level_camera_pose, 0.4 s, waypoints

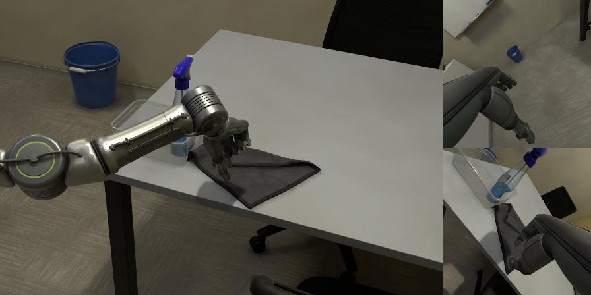R 32 856 1193, 24 97 -3, 14 0 99, 16, tips 17 32 148, 19 80 150, 7 52 89, -12 48 78, -26 47 71. L -1041 935 1740, 0 100 0, -33 0 -94, 114, tips 18 13 147, 25 -124 148, 5 -124 149, -15 -125 145, -33 -123 122. Camera 1694, 1 56 83, 100 -2 0
R508714548524597497514500599016t500500500i500500500m500500500r500500500l500500500 L240734685500600500467500406114t500500500i500500500m500500500r500500500l500500500

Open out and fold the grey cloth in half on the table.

R507715553521598499520497598012t501503500i500496499m500500499
